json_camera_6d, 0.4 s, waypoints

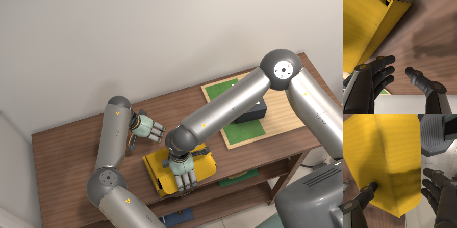R 31 196 1154, 5 51 86, 35 80 -49, 90, tips 0 -55 145, 23 53 147, 0 53 147, -23 52 147. L -63 76 1311, 45 33 83, -82 -20 53, 20, tips 0 20 145, 23 -18 147, 0 -18 147, -23 -18 147. Base. Camera 1226, -6 -51 -86
{"right": {"position": [0.031, 0.196, 1.154], "rotation": [0.935, -0.325, 0.141, 0.351, 0.797, -0.491], "gripper": 0.090, "thumb": [0.000, -0.055, 0.145], "index": [0.023, 0.053, 0.147], "middle": [0.000, 0.053, 0.147], "ring": [-0.023, 0.052, 0.147]}, "left": {"position": [-0.063, 0.076, 1.311], "rotation": [-0.337, 0.925, -0.178, -0.825, -0.198, 0.530], "gripper": 0.020, "thumb": [0.000, 0.020, 0.145], "index": [0.023, -0.018, 0.147], "middle": [0.000, -0.018, 0.147], "ring": [-0.023, -0.018, 0.147]}, "base": [0.000, 0.000, 0.000]}

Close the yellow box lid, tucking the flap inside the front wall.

{"right": {"position": [0.037, 0.218, 1.179], "rotation": [0.935, -0.326, 0.138, 0.350, 0.793, -0.498], "gripper": 0.089, "thumb": [0.000, -0.054, 0.145], "index": [0.023, 0.053, 0.146], "middle": [0.000, 0.052, 0.147], "ring": [-0.023, 0.053, 0.147]}, "left": {"position": [-0.064, 0.076, 1.312], "rotation": [-0.336, 0.925, -0.179, -0.825, -0.198, 0.530], "gripper": 0.020, "thumb": [0.000, 0.020, 0.145], "index": [0.023, -0.018, 0.147], "middle": [0.000, -0.018, 0.147], "ring": [-0.023, -0.018, 0.147]}, "base": [0.000, 0.000, 0.000]}
